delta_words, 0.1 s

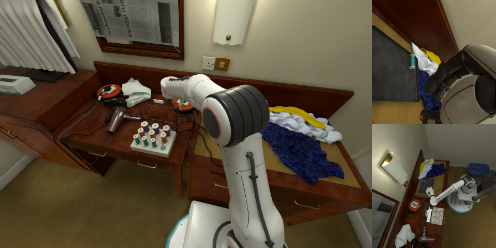R 151 549 571, 53 80 -30, 69 -20 69, 28, tips 21 42 176, 34 92 178, 9 91 178, -14 57 94, -30 55 84. Base. Head 13 48. Camera 747, 0 74 67, 100 0 0

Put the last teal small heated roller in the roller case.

R right 60 down 18 away 32 tipaway 6 cw 12 tipleft 5 close 1t499500500i500500500r500500500l500500500 B500500500
